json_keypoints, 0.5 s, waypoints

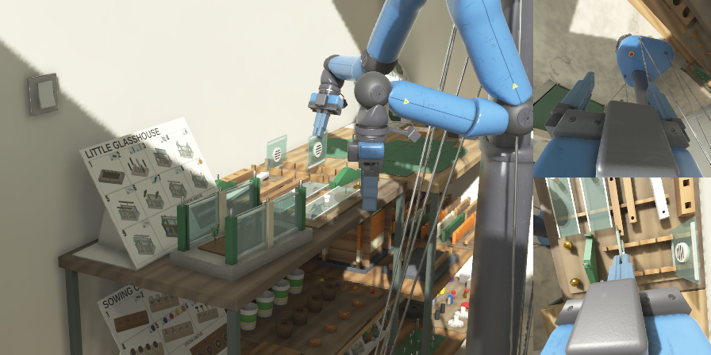R 328 -610 150, 22 45 -87, 91 -42 2, 3. L 211 251 216, 0 0 -100, 0 -100 0, 94. Base. Camera 301 1917 734, 7 -96 -28, -100 -7 1
{"right": {"points": [301.2, -664.0, 253.5, 317.6, -605.5, 149.4, 338.4, -615.1, 149.8]}, "left": {"points": [211.5, 251.0, 336.4, 211.4, 194.0, 216.4, 211.6, 308.0, 216.4]}, "base": [0.0, 0.0, 0.000]}

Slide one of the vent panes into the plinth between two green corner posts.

{"right": {"points": [343.3, -484.3, 317.5, 385.7, -441.4, 213.3, 397.8, -457.3, 213.6]}, "left": {"points": [211.5, 251.3, 336.3, 211.3, 194.2, 216.4, 211.5, 308.2, 216.3]}, "base": [-0.2, 0.0, 0.000]}
